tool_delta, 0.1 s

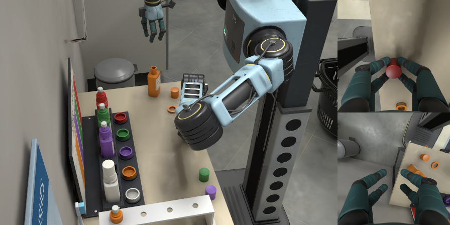R -58 790 1357, 0 100 0, 44 0 -90, 28, tips 19 -22 131, 19 22 131, -19 22 131, -19 -22 131. L 76 965 984, 0 100 0, -98 0 -20, 12, tips 19 14 131, 19 -14 131, -19 -13 131, -19 13 131. Base. Camera 1789, 0 66 75, 100 0 0

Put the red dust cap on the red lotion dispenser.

R500500500i500500500m500500500r500499500 L500500500500500500488t500497498i500505498m500505498r500495498 B500500500
